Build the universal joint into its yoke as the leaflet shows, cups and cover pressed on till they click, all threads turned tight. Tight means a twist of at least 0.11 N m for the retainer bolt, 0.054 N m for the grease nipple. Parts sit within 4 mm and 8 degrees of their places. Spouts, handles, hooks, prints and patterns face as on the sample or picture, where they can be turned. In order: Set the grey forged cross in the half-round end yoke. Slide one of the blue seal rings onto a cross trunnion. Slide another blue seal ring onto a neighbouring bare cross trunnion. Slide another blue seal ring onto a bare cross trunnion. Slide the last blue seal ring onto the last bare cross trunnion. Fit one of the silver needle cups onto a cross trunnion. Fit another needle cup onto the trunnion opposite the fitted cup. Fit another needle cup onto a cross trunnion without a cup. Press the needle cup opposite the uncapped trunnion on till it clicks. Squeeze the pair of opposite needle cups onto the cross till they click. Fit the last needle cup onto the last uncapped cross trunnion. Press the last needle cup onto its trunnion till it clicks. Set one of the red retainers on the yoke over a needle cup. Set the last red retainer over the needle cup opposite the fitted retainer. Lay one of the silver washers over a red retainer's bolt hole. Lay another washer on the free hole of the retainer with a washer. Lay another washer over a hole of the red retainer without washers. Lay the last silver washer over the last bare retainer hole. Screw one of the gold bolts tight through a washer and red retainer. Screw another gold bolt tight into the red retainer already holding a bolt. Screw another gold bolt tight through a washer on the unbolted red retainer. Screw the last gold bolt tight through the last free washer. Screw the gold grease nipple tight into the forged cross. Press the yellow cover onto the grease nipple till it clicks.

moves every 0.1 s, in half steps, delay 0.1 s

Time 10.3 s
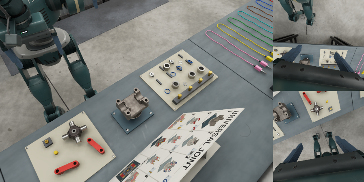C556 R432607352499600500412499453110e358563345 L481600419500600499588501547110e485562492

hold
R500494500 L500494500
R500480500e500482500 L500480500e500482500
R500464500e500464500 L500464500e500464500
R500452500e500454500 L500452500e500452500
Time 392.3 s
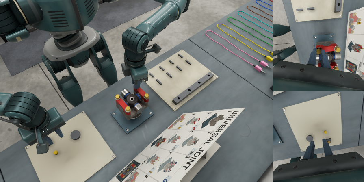C556 R437656307500600500422500437027e363588317 L505645354500600500536500407014e545596418

L500500500500550500497
L500500500502592500497
L500500500502616500497
L500500500502622498500
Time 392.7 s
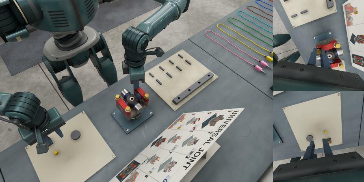C556 R437656307500600500422500437027e363588317 L505645354500600500493500400014e545596418

L500500500502622498500
L500500500502622500500
L500500498502622500500
L500500498502622500500
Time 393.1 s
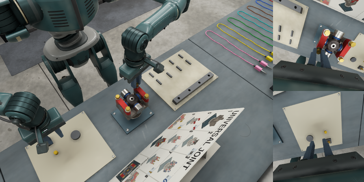C556 R437656307500600500422500437027e363588317 L505645354501600500426500433014e545596418

L500500498500622500500
L498500498500624500500
L498500498502624500500
L498500498502622500500
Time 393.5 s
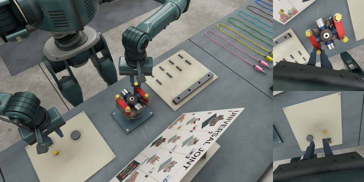C556 R437656307500600500422500437027e363588317 L505645354501600499403501525014e545596418

L498500498502622500500
L496500498500622500500
L496500498500624500500
L496500498502624500500
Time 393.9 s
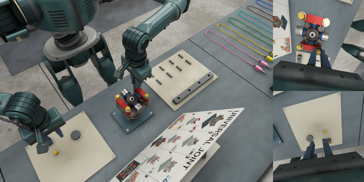C556 R437656307500600500422500437027e363588317 L505645354501600499456501590014e545597418

L496500500502622500500
L496500500502622500500
L496500500502622500500
L496500500502622500500
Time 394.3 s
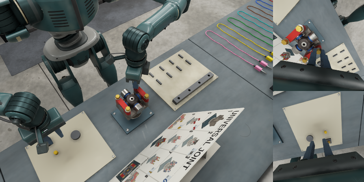C556 R437656307500600500422500437027e363588317 L505646354500600499541501591014e545597418

L496500500504624500500
L496500502504624500500
L496500502502622500500
L498500502502614500500
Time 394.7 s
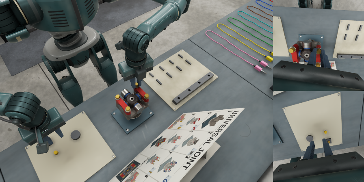C556 R437656307500600500422500437027e363588317 L505646354500600499596500527014e545597418

L498500502502574500500
L498500502502530500500
hold
hold
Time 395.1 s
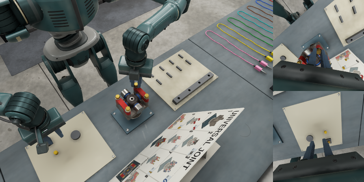C556 R437656307500600500422500437027e363588317 L505646354500600499599500483014e545597418

L498500502502500500510
L500500502500492500508
L500500502500450500500
L502500500500406500500
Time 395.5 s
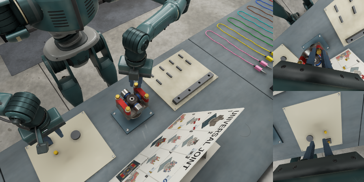C556 R436656307500600500422500437027e363588317 L505646354500600499599500488022e545597418

L500500498500382500500
L500500500498378500500
L500500500498378500500e502496500
L500500500498378502500
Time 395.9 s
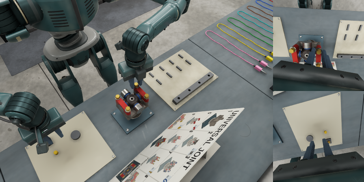C556 R437656307500600500422500437027e363588317 L505646354500600499583500556022e545597418

L500500500498378502500
L500500500498378500500
L500500500498378500500
L500500500498378500500
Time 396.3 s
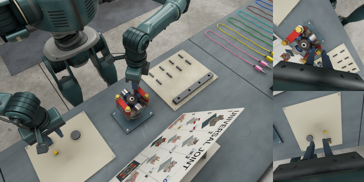C556 R437656307500600500422500437027e363588317 L505646354500600499500501600022e545597418

L500500500498376500500
L500500500498376500500e502494500
L500500500498378502500
L500500500498378502500
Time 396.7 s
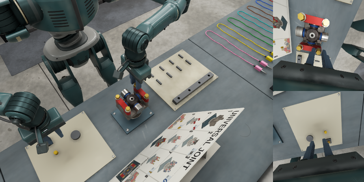C556 R437656307500600500422500437027e363588317 L505646354501600499423501564022e545596418

L500500500498378500500
L500500500498378500500
L500500500498378500500
L500500500498378500500
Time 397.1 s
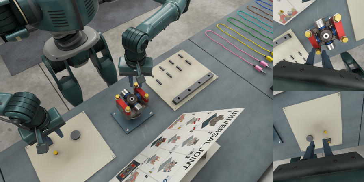C556 R436656307500600500422500437027e363588317 L505646354501600499402500482022e545597418

L500500500498378500500e500496498
L500500500498378502500
L500500500498378502500
L500500500498378502500
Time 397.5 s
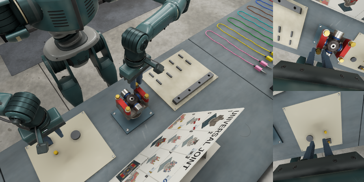C556 R436656307500600500422500437027e363588317 L505646354501600499450499413022e545597418

L500500500500378500500
L500500500500384500500
L500500500500424500500
L500500500500470500489
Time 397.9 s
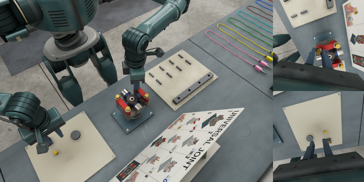C556 R437656307500600500422500437027e363588317 L505646354500600500530500405022e544597418

hold
hold
hold
L500500500500508500500
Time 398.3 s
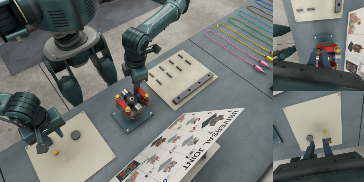C556 R437656307500600500422500437027e363588317 L505646354500600500535500407014e544597418

L500500500500550500497
L500500500500594500497
L500500500502616500497
L500500500502622500497
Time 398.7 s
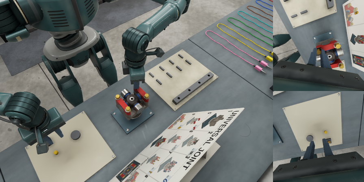C556 R437656307500600500422500437027e363588317 L505646354500600499492499400014e545597418

L500500500502622498500
L500500498502622498500
L500500498502622500500
L500500498502622500500
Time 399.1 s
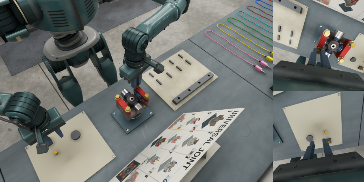C556 R437656307500600500422500437027e363588317 L505646354501600500419501441014e545597418

L500500498500622500500
L500500498500624500500
L500500498502624500500
L500500498502622500500
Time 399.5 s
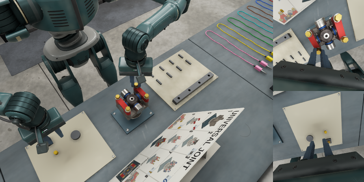C556 R437656307500600500422500437027e363588317 L505646354500600499403501525014e545597418

L498500498502622500500
L498500498500622500500
L498500498500622500500
L498500498502622500500
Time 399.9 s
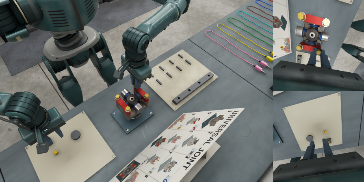C556 R437656307500600500422500437027e363588317 L505646354500600499456501590014e545597418

L498500500502624500500
L498500500502624500500
L498500500502622500500
L498500500502622500500
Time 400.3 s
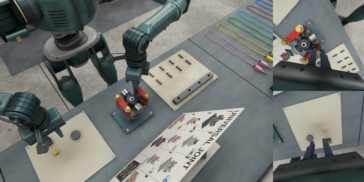C556 R437656307500600500422500437027e363588317 L505646354500600499541501591014e545597418

L498500500502622500500
L498500500502622500500
L498500500502622500500
L500500500502616500500
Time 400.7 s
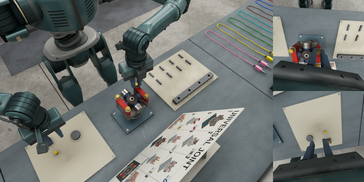C556 R437656307500600500422500437027e363588317 L505646354500600499596501527014e545597418

L500500500502574500500
L500500500500530498500
hold
L500500500500500500500
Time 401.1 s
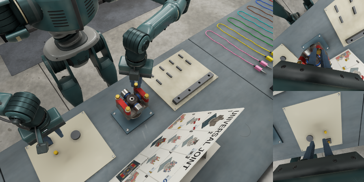C556 R437656307500600500422500437027e363588317 L505646354500600499599500483014e545597418

L500500500500500500510
L500500498500500500508
L500500498500490500500
L502500498500450500500
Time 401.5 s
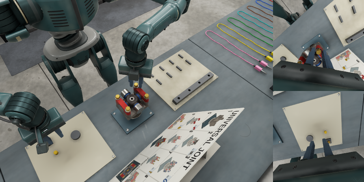C556 R437656307500600500422500437027e363588317 L505646354500600499599500484022e545597418

L502500500500406500500
L500500500498384500500e502496500
L498500500498378500500
L500500500498378500500
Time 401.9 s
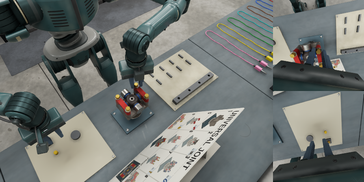C556 R437656307500600500422500437027e363588317 L505646354500600500588500547022e545597418

L500500498498378502500
L500500500498378502500
L500500500498378500500
L500500500498378500500
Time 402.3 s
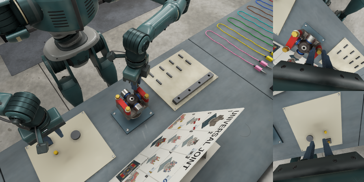C556 R437656307500600500422500437027e363588317 L505646354500600499521501598022e545597418

L500500500498378500500e500496498
L500500500498376500500
L500500500498376500500
L500500500498378502500
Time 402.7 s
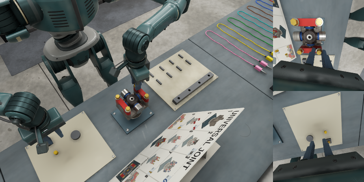C556 R437656307500600500422500437027e363588317 L505646354500600499438501579022e545597418

L500500500498378502500
L500500500498378500500
L500500500498378500500e500496498
L500500500498378500500
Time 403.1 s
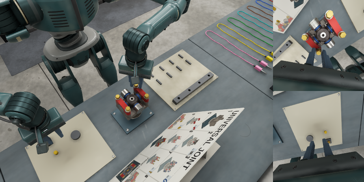C556 R437656307500600500422500437027e363588317 L505646354500600499401500514022e545597418

L502500500498378500500
L500500500498378500500
L500500500498378502500
L500500500498378502500
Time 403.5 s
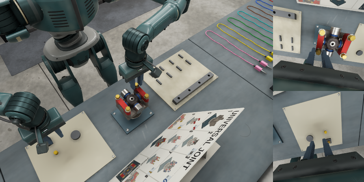C556 R437656307500600500422500437027e363588317 L505646354501600499433500426022e545597418

L500500500500376500500e500494498
L500500500500376500500
L500500500498386500500
L500500500498426500500
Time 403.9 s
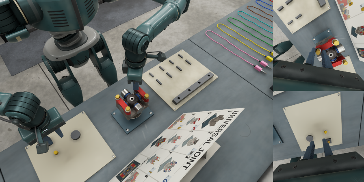C556 R436656307500600500422500437027e363588317 L505646354501600500514500401022e545597418

L500500500500470500489
hold
hold
hold
